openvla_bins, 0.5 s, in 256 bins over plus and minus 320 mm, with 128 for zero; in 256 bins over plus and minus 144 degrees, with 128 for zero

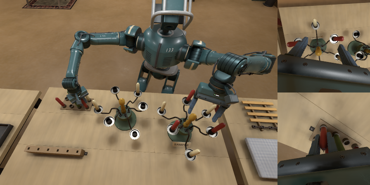R -375 68 864, -1 56 83, -75 54 -38, 19. L 251 86 505, -17 83 53, -93 -31 19, 85. Base. Camera 846, 1 -56 -83

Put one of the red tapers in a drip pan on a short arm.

143 115 102 128 126 125 0 128 128 128 128 128 128 196 128 128 128
